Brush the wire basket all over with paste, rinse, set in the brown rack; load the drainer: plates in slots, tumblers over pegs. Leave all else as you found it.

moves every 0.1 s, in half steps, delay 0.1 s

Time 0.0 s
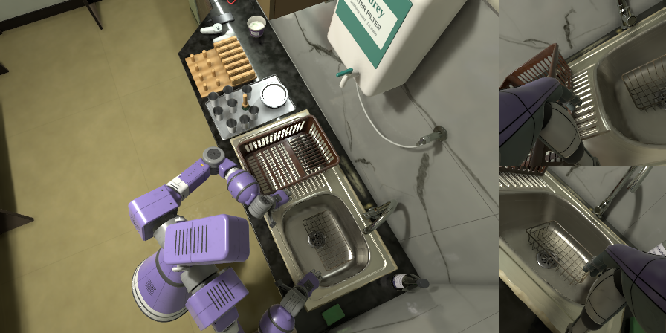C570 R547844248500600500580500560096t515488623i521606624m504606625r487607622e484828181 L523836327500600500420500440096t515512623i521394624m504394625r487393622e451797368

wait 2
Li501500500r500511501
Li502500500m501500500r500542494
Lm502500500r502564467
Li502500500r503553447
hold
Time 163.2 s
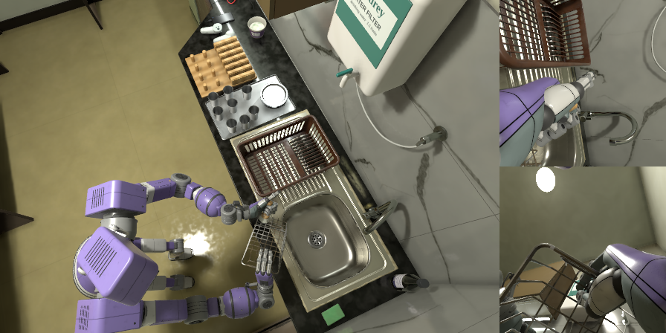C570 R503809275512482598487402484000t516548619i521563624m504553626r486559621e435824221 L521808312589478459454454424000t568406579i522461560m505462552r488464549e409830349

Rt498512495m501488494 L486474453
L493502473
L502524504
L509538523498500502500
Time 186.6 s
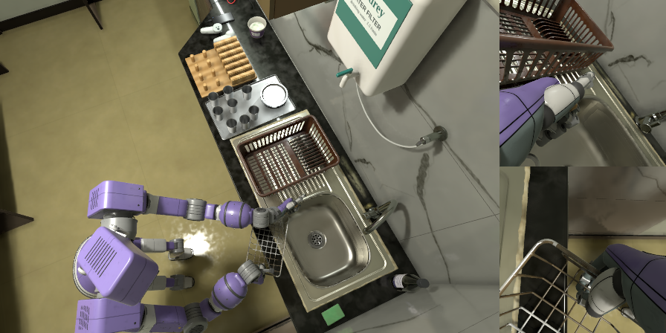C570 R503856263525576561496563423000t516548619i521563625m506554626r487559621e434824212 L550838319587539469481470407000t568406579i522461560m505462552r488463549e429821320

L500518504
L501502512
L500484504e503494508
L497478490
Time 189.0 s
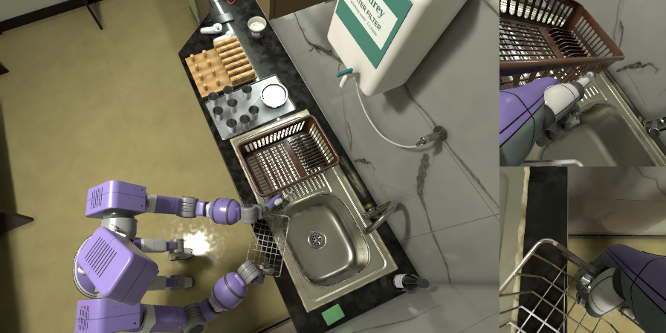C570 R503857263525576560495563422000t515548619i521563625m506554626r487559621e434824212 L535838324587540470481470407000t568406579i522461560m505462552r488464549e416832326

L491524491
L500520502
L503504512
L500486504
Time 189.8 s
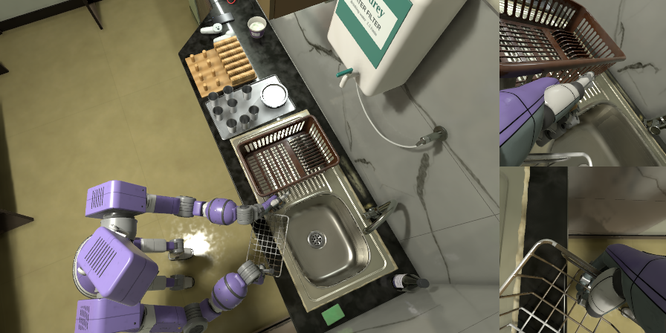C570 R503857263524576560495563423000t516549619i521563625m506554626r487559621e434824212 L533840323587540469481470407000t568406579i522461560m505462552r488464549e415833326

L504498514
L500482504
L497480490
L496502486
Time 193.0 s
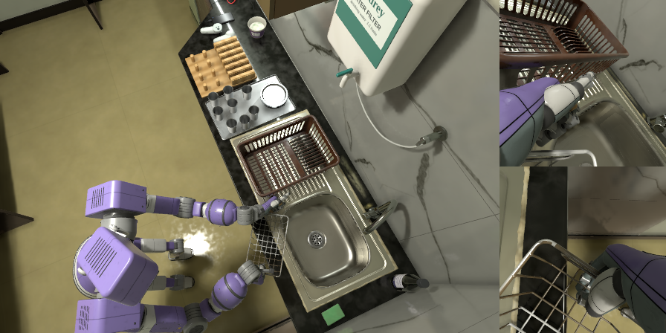C570 R503857264524576560496563422000t517548619i522563625m508554626r487559621e434824213 L533840324587540469481469407000t567406579i522461560m505462552r488464549e415833326

Rm498489494 L497498490
Rm501485491 L497520488
L499530492
Rm500487493 L500524496
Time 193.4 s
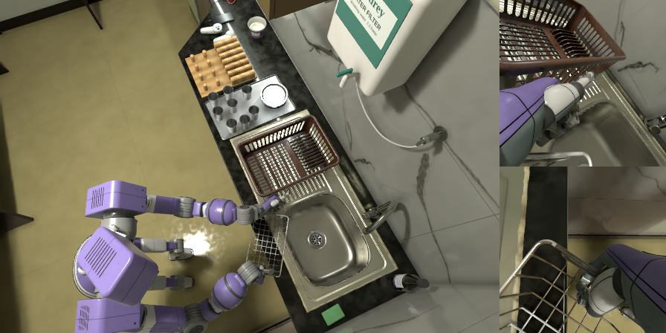C570 R503857263524576560495563422000t516549619i521563625m506553626r487559621e434824212 L533841323587540469481470407000t568406579i522461560m505462552r488464549e414834325

Rm498490495
Rm498489494 L500504498
Rm501485492
L498502498
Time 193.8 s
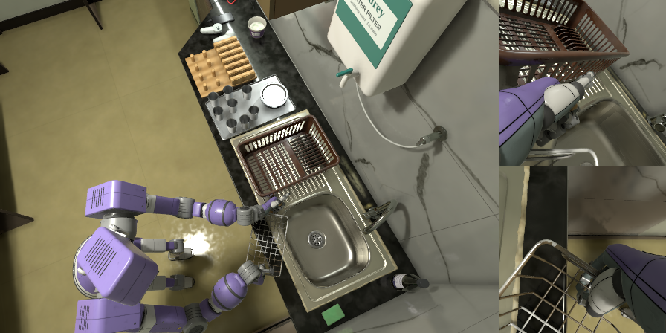C570 R503857263525576560495563422000t515549619i521563625m504553626r487559621e434824212 L533843323586540469481470407000t567406579i522461560m505462552r488464549e414834325

Rm500486493 L492500501498496500500
Rm498489494 L484494504496496499500
Rm500487493 L487478506
Rm504483490 L495466505
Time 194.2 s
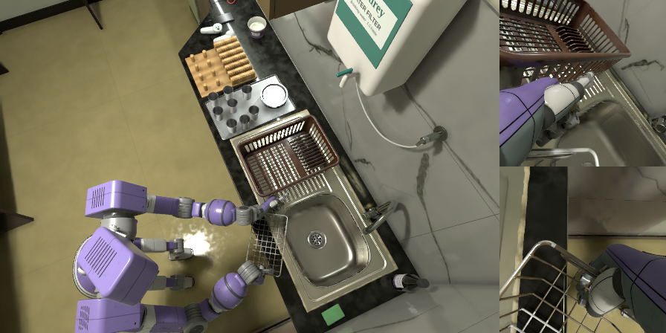C570 R503857263524576560496563422000t514548619i521563625m502553626r486559621e434824212 L531842323587539469481468407000t567406579i522461560m505462552r488464549e413835326

Rm502485491 L498480496
Rm499488493 L499504490
Rt501509496m501486492 L499520494
Rm503485491 L500522502
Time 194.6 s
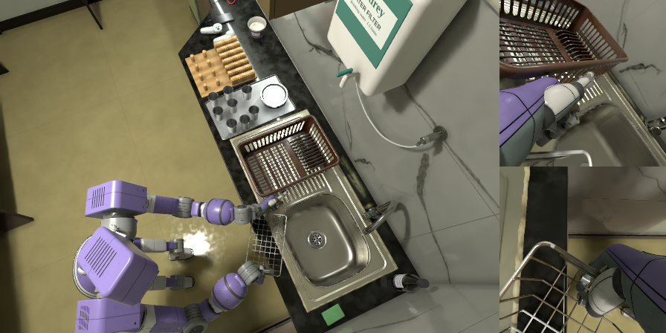C570 R503857263524576561496563423000t514549619i521563625m503553626r486559621e434824212 L530840323587539469481469407000t568406579i522461560m505462552r488464549e413835326

Rt501508497m500487493 L500500504e501498508
Rm498490495 L500476500
Rm501486492 L499484494
Rt501509496m503484491 L497510490
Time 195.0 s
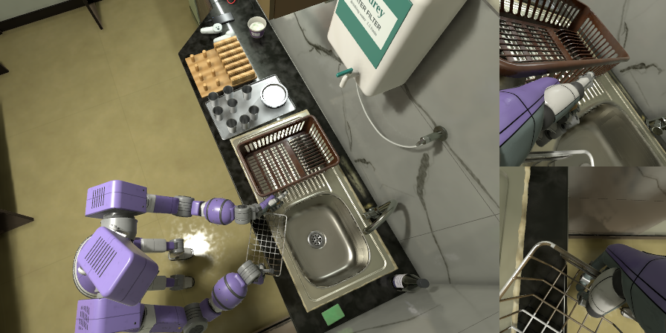C570 R503856264525576561496563423000t515548619i521563625m503553626r487559621e434824212 L530838324587539470481469407000t568406579i522461560m505462552r488464549e413834327

Rm500487493 L500520498
Rm499488494 L503514508
Rm501486493 L500494504
Rm503485491 L497478494
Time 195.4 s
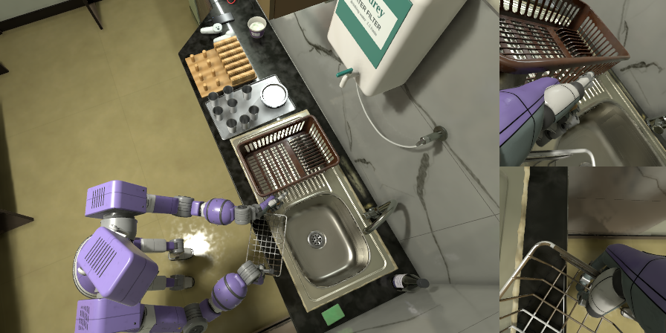C570 R503857264524576560496563423000t514548619i521563625m502553625r487559621e434824212 L531841324587539469481468407000t567406579i522461560m505462552r488464549e413835327

L497490490
L499512492
L502518502
L503506510
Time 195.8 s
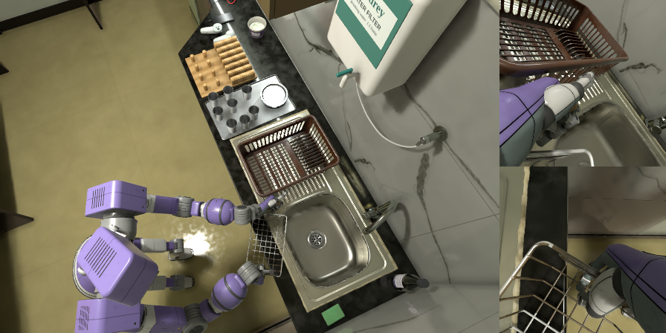C570 R503857263525576561496563423000t514548619i521563625m502552625r487559621e434824212 L530841323587539469481469407000t567406579i522461560m505462552r488464549e413835327

L500488504
L497480492
L496498486
Rt505515492i500485495m503491496 L499520490
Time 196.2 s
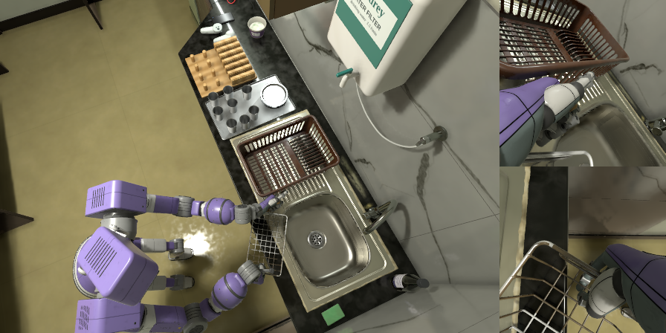C570 R503856263525576561496563423000t514548619i520563625m502552625r487559621e434824212 L530838323587539470482469407000t568406579i522461560m505462552r488463549e413835327

L500514504
L501496512
Rt503514493i499484494m501489494 L500482504
L499484490
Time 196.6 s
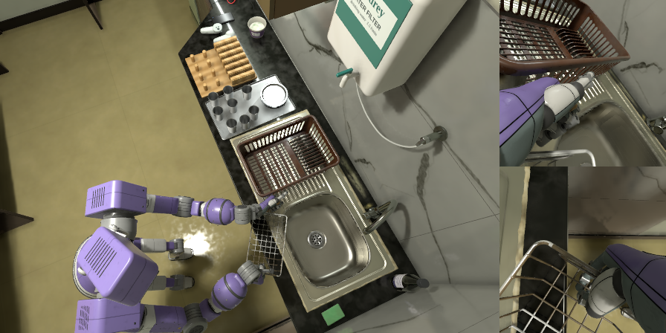C570 R503857264524576561496563423000t516549618i522563625m504553626r487559621e434824212 L530840324587539470482468407000t567406579i522461560m505462552r488464549e413834327

L498504486
L501526492
L516524502
L535504508
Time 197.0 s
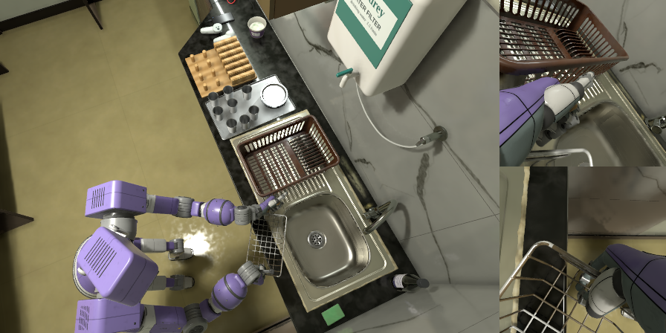C570 R503856263525576560496563423000t515549618i521563625m502552625r487559621e434824212 L531842323587539469481469407000t567406579i522461560m505462552r488464549e414834326

L561486501
L573478491
Rt500512494r501498500 L562478480
L539486475
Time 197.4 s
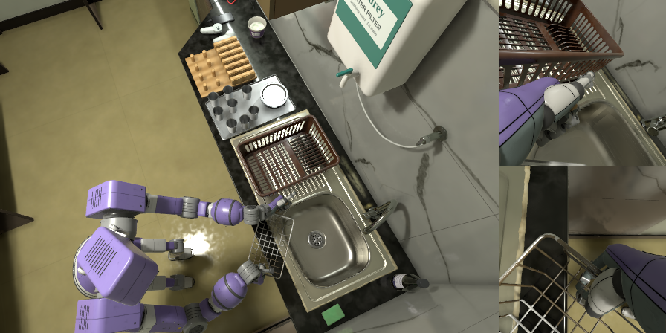C570 R503856264525576561495563423000t518550618i521564625m502551625r487557620e434824212 L544839322587539470482468407000t567406579i522461560m505462552r488464549e425825323

Rt501512493m503491495r501498500 L518508480
L505524489
L500518502
L501498510
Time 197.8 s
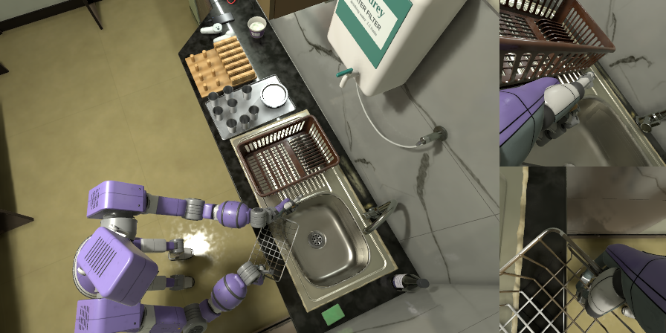C570 R503856263525575561495563423000t519551617i522564625m505552625r487557621e434825212 L547840320587539469481469407000t567406579i522461560m505462552r488463549e427823321

Rt499510495r500497499 L500486504
L497484490
L498504486
L499524490
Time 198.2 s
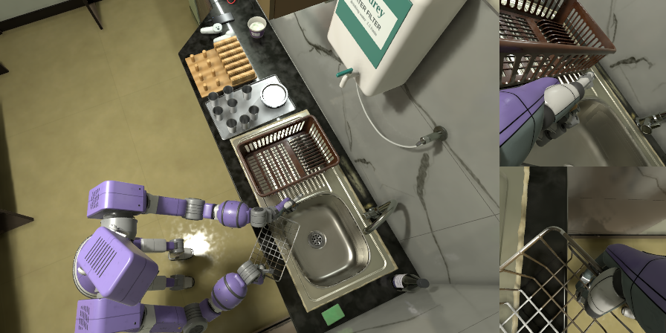C570 R503856263525576561495563423000t519551617i522564625m505552625r487556620e434824212 L547838320587539470481469407000t568406580i522461560m505462552r488463549e427823321

L500512504
L501490512
L500482502
L497490488
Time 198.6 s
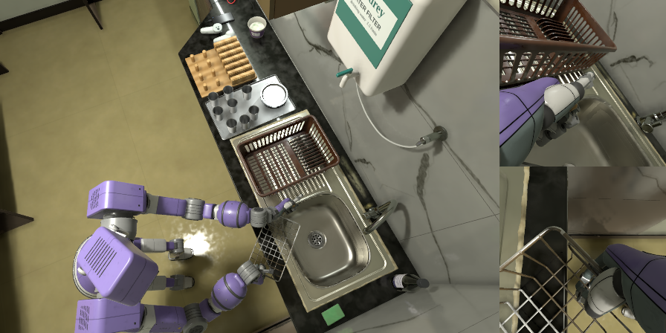C570 R503856264525576560495563423000t519551617i522564625m505552625r487555620e434824212 L547839321587539470482468407000t567406579i522461560m505462552r488464549e428823321

L496510486
L499526492498498500500
Ri499484494m499489494 L500512502
L501484510
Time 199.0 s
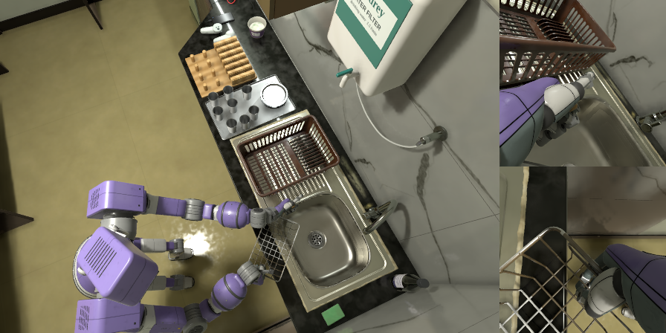C570 R503856263525576560495563423000t519551617i522564625m505552625r487556620e434824212 L547841320587539469481468407000t567406580i522461560m505462552r488463549e427823321

L500480502
Rm502491495r501498500 L499494490
L498518486
L499532488e498502498
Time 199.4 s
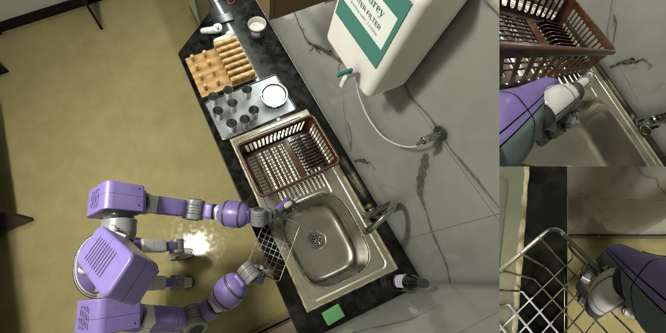C570 R503856263525575560495563423000t518551617i521564625m502551625r487556621e434824212 L547838320587539470482468407000t568406580i522461560m505462552r488463549e427823320

Rr501496499 L499526490
L499512494
hold
hold
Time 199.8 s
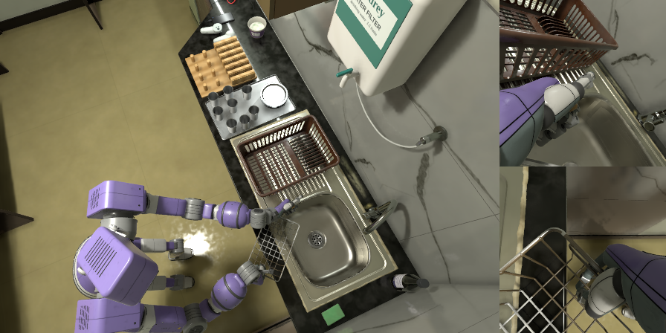C570 R503856263526576560495563422000t518551617i522564624m502552625r487556621e434824212 L547842319587539469481469407000t567406580i522461560m505462552r488463549e427823321

L505502507
L512498519
L531488522500496500500
L550478516502500500500
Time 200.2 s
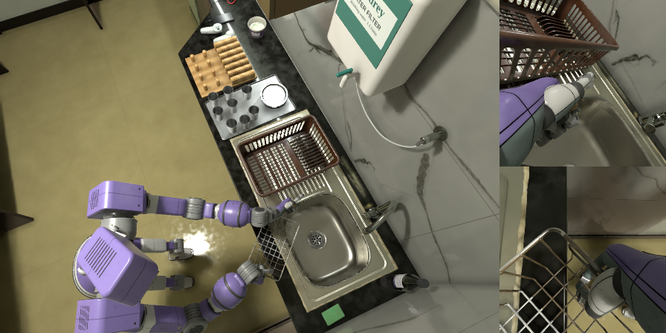C570 R503856264525576560495563423000t518551617i522563624m502552625r487556621e434824212 L550841322587539470482468407000t567406580i522461560m505462552r488464549e430820322

L556474483502508498500
L552478451503514494500
L531490442503514494500e526456483
Rt500511495i499485495r501495498 L508498451503510496500e509484495
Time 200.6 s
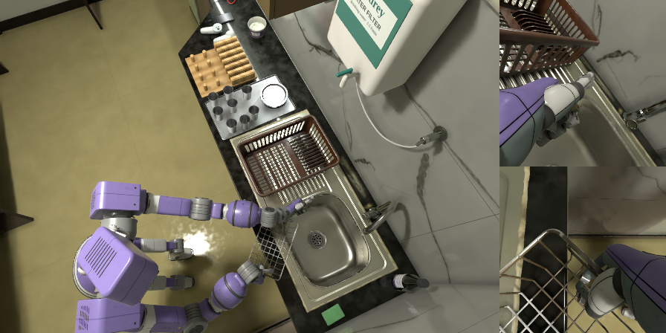C570 R503856264525576560495563423000t518551617i522563624m502552625r487556621e434824212 L561837314586536463473471408000t567406580i522461560m505462552r488464549e439807318

L497502472e498502502
L494502481e496506500
L496500486
hold
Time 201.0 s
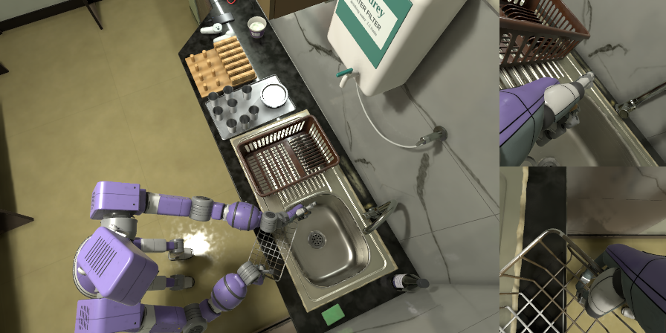C570 R503857263525575561495564423000t518551617i522564625m502552625r487555621e434824212 L560837311585536461470473409000t567406580i522461560m505462552r488463549e439808318

hold
hold
L490500497496494500500
L482502502494494501500
Rm503489494 L484516502
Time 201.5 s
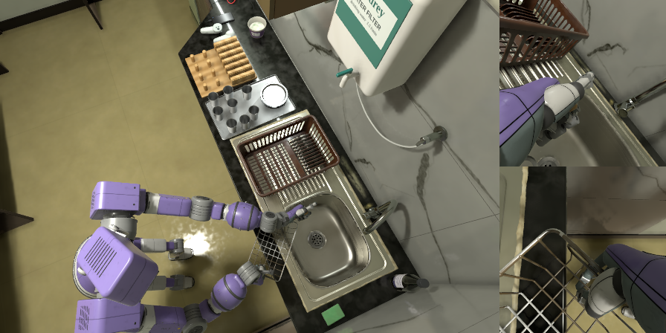C570 R503857263525575561495564423000t517551617i522564625m502552625r487555621e433825212 L559837311585535461470472409000t567406580i522461560m505462552r488463549e437811320

L492524499
L498506500
L502482502
L500484496
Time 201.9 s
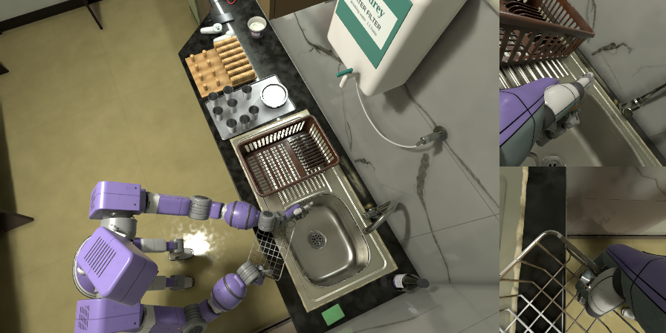C570 R503857263525576560496563423000t518551617i522564625m506552625r487555621e434824212 L558839312585536461470471409000t567406580i522461560m505462552r488463549e436811320

L495500491
L495516493
L500516500
L500498498
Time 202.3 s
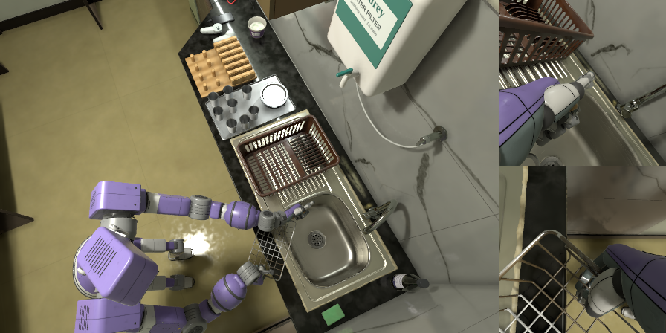C570 R503856263525575561496563423000t518551617i522564625m506552625r487555621e434824212 L558839312585535461470472409000t567406580i522461560m505462552r488463549e436811320

L497480494
L497490490
L497510490
Rt500510495m499487493 L500514498
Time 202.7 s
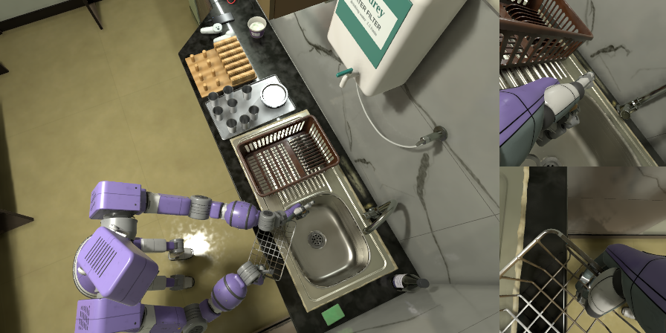C570 R503857263525575561496564423000t518551617i522564625m506552625r487555621e433825212 L558838312585535461470472409000t567406580i522461560m505462552r488463549e436812320

L503500506
L498488500
Rm502490495 L495482491
L494500487
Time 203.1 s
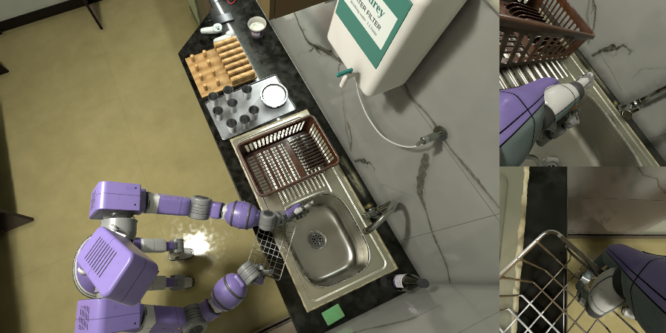C570 R503857263525575561496564423000t517551617i522564625m502551625r487554621e434824212 L558838312585535461471471409000t567406580i522461560m505462552r488463549e436812320

L497518488
R501500506 L500510500
L503488508
L500484500
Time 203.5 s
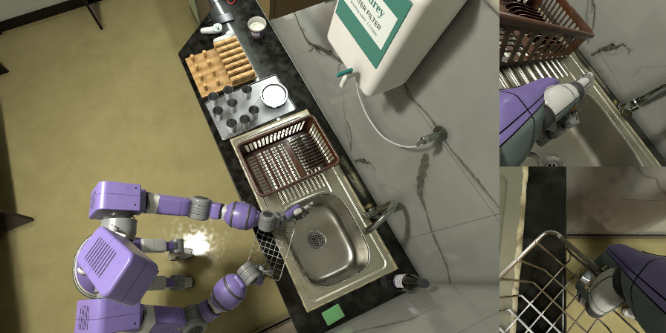C570 R503857263525575561496564423000t517551617i522564625m503552625r487554621e434825212 L558839312585535461470471409000t567406580i522461560m505462552r488463549e436811320

L494490487
L494512485
L495526489
L497522492
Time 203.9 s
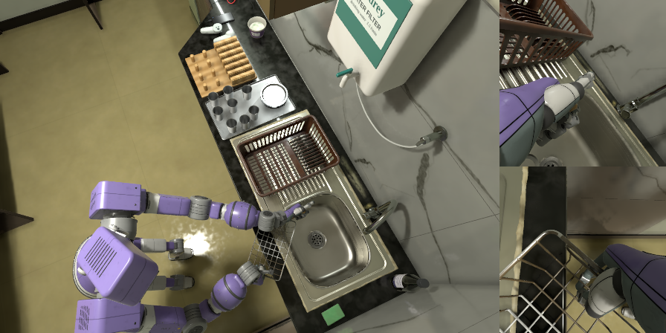C570 R503856263525575561495564423000t517551617i522564625m503552625r487555621e433824212 L558838312585535461470472409000t567406580i522461560m505462552r488463549e436812320

Rt502510496m502489494r501495498 L497514492
hold
hold
Rt502507497i499488497m502492496r501496498 L500500502
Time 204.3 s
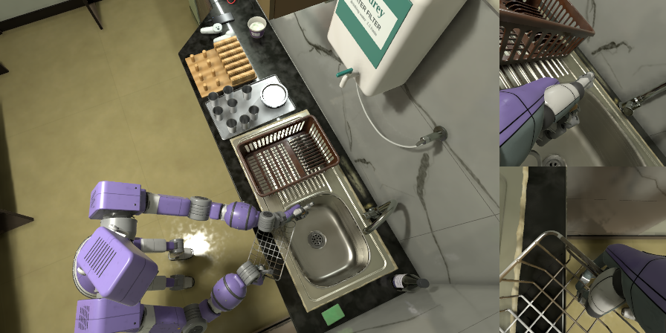C570 R503856263525576560496563422000t517551617i522564625m502552625r487555621e434824212 L558840311585536460469472409000t567406580i522461560m505462552r488463549e436812319

Rt501502499i499496499m501497499r500499499 L501492510
Rt500499500i500501500m500501500r500501500 L504464516500490498500
Rt500499500 L502434520506490497500e504492516
Rt500498500i500501499m499501499r500502500 L494412517508490497500
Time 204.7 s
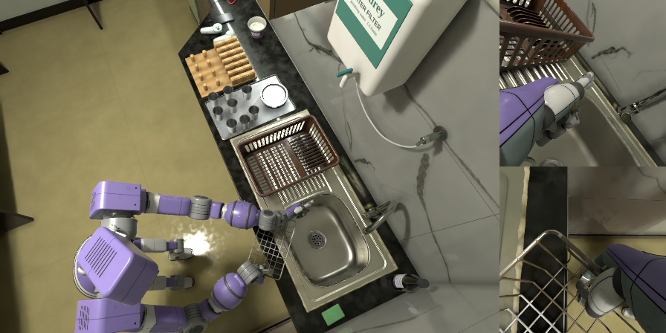C570 R503857264525576561496563423000t518550617i522566625m503554626r487556621e434824212 L559833314587535464473473408000t567406580i522461560m505462552r488464549e437811321

Rt500497500i500501499m500502499r500503500 L483404510510488497500
Rt499491502i500505500m500507499r500508500 L461408507511486495500
Rt498477505i500513500m500519500r500515500 L440416505515486492500
Rt498467506i499520500m500524499r500520499 L424432507516486486500
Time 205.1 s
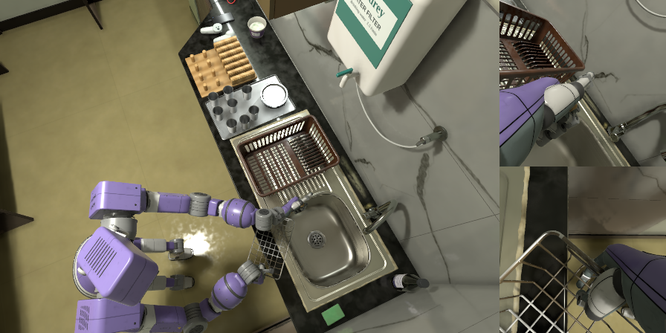C570 R503857264525576561495563423010t517542619i522572625m502562625r487564621e434824213 L551813317591534475480482404000t567406580i522461560m505462552r488464549e434815325

Rt498466505i499526499m502519499r501525498 L414440509518488480500e454550532
Rt499475502i498528497m502518499r502527497 L407454511515490476500e445554541
Rt500482501i498528495m501517500r503525497 L403462514513494472500
Rt500487501i499509500m500514501r501511501 L398474519508500471500
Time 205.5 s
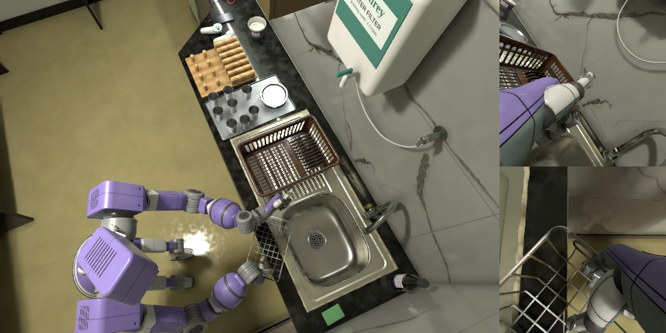C570 R503857264525576561495563423075t515507624i520605623m504587625r488596619e434824212 L532802320597520485486496401000t567406580i522461560m505462552r488464549e423826332

Ri500496503r499501502 L396480523507504471500
Rt500496500i501488504r499495503 L397484529505506473500
Ri501490502 L401484532503510477500
L402484538502512482500
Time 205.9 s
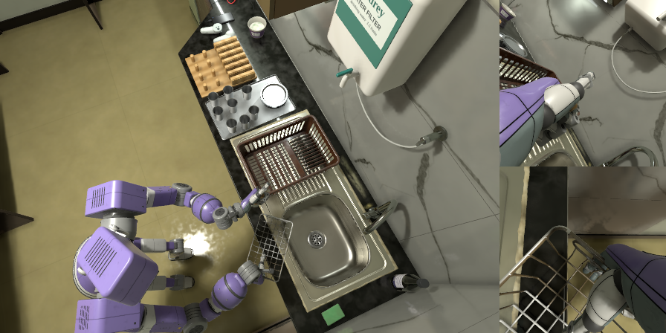C570 R503856264525576561495563423083t515498625i521599626m504595625r488596621e434824212 L510797325598502481481502402000t567406580i522461560m505462552r488464549e404835344

Ri500496500 L408480541502512484500
L429482533503510490500
L455486524501506496500e452486550
L477492513e476488531
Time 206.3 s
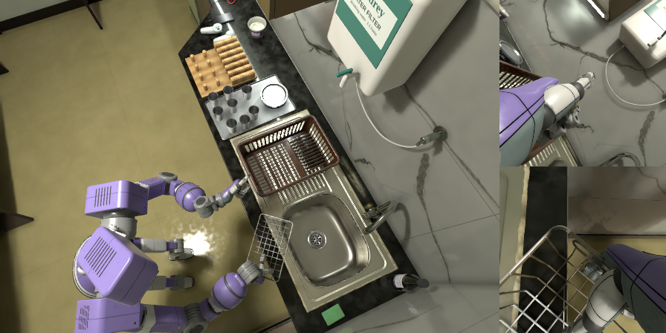C570 R503856264525576561495563423082t515498624i521595626m504595625r488596622e434824212 L494793332596495474474505403000t567406580i522461560m505462552r488464549e389834357

R500498498 Le491496511
R497494494 L500502500500500500500
R497488490 L502500500
R494484487 L500500500500502500500
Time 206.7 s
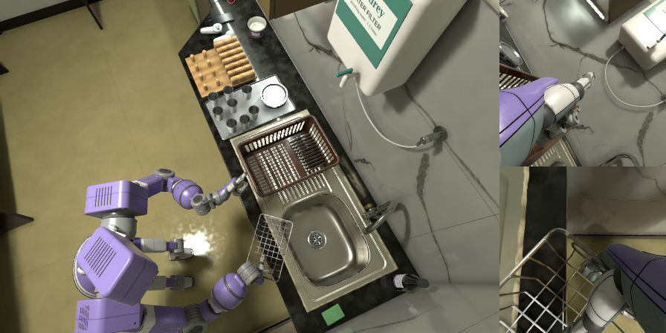C570 R503855263525576560495563423082t515498624i521595626m504595625r488596622e434824212 L493792333596495474474505403000t567406580i522461560m505462552r488464549e388833358

R494480483 L500500500
R491470477
R488462469
R485456464
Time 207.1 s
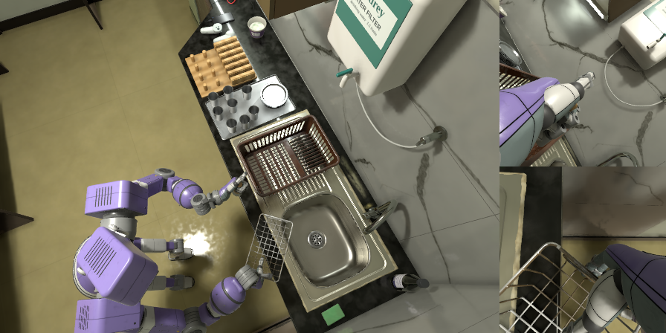C570 R501849257525576560495563423082t515498624i521595626m504595625r488596622e433823208 L493792333596494473473505404000t567406580i522461560m505462552r488464549e388833359

R485454464
R488462471e507486471
R492474481e507486473
Re504490485
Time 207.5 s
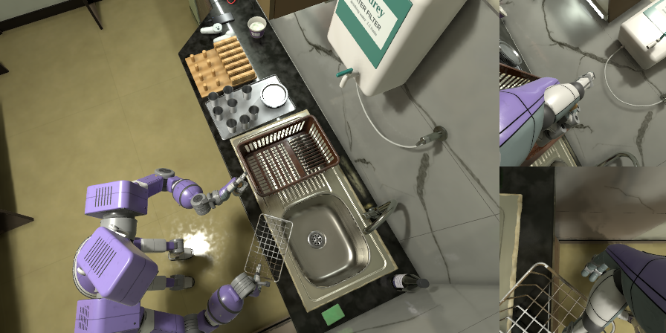C570 R498841251525576560495563423082t515498624i521595626m504595625r488596622e434821202 L493793333596494473473505404000t567406580i522461560m505462552r488464549e388833359

R500496496
R500500500
hold
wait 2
R507498493498494498500t500506500i500495500m500494500r500495500
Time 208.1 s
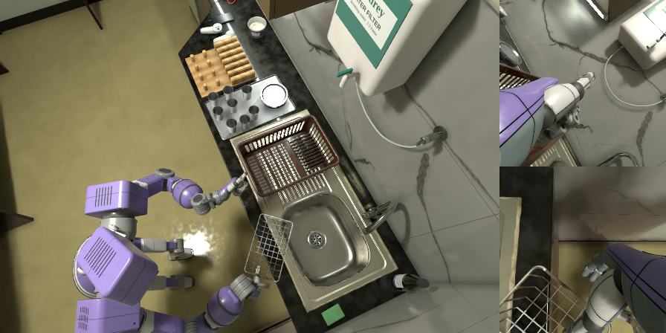C570 R498840251525576561495563423082t515498624i521595626m504595625r488596622e434821201 L493792333596494473473505404000t567406580i522461560m505462552r488464549e388833359

R514494486495486495500t500511500i500490500m500489500r500489500e509482475
R526490479495476491500t500512500i500489500m500488500r500489500e511470460
R533488472493468489500t500511500i500489500m500488500r500488500e511468462
R536484477490466487500t500511500i500489500m500488500r500488500
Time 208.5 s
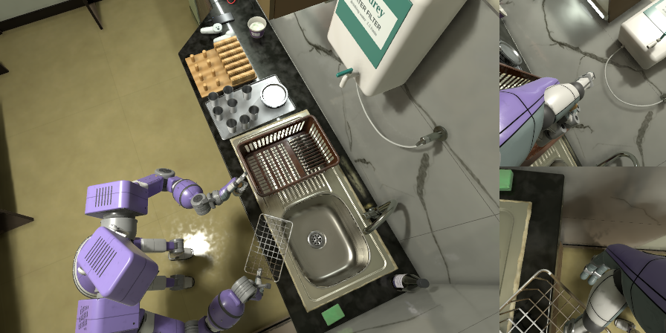C570 R502839247520577561509561421061t515509624i521585626m504584625r488585622e436816195 L493792333596494473473505404000t567406580i522461560m505462552r488464549e388833359

R535482486488466487500t500510500i500489500m500488500r500488500
R534478496486466488500t500509500i500488500m500488500r500488500
R533478504486466488500t500509500i500494500m500495500r500495500
R532478512485468490500t500508500i500494500m500495500r500495500
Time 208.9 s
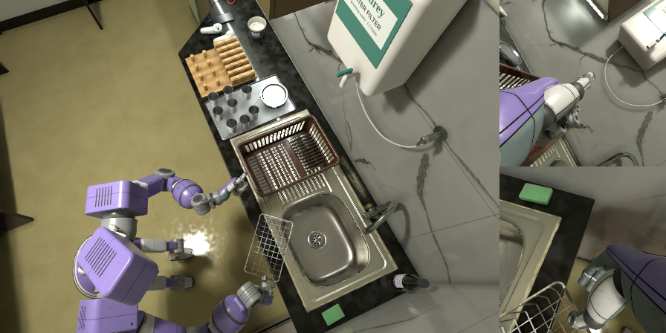C570 R509835245512581558534551421035t515520625i521571626m504570626r488571622e440810193 L493792333596494473473505404000t567406580i522461560m505462552r488464549e388834359

R530476518482468488500t500503500i500496500r500497500
R529476527482470488500i500498500m500499500
R528478533480470488500t500505499i500495499m500497499
R527478537481470490500t500502500i500499500m500499500
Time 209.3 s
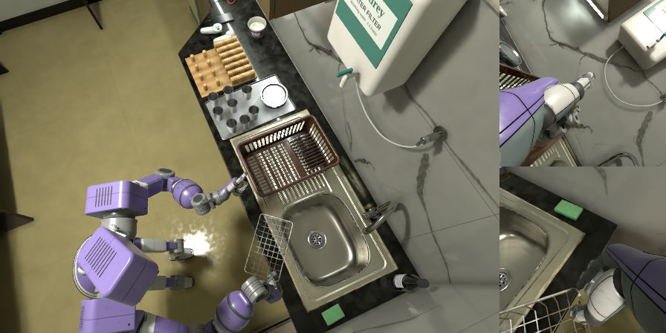C570 R515830249506587549556538426027t515525625i521567626m504567625r488567622e445804198 L493792333596494473473505404000t567406580i522461560m505462552r488464549e388834359

R525478541481470490500
R524482547479470491500
R522484552476470489500
R521486554476472489500
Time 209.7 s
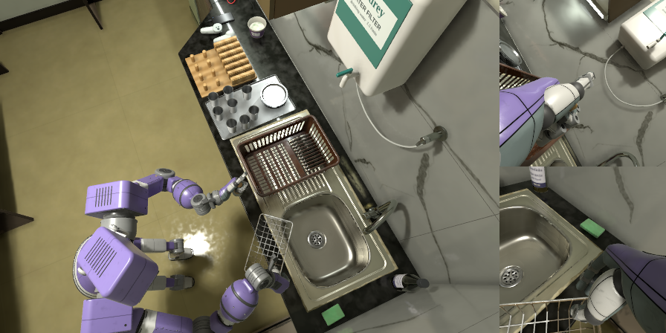C570 R521827258502594535574522437024t515527624i521566626m504566625r488567622e450798207 L493792333596494473474505404000t567406580i522461560m505462552r488464549e388834359

R521490554477472491500e518470544
R519496554479472491500
R519502556477472491500
R517512556475472493500
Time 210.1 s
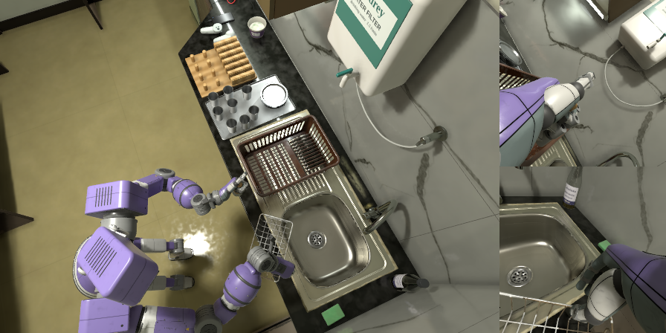C570 R525825269503598519587507452024t515527625i521566626m504566625r488567622e453793217 L493792333596494473474505404000t567406580i522461560m505462552r488464549e388834359

R514520551477472493500
R509536539481478494500
R507548527487484496500
R504556516494492499500
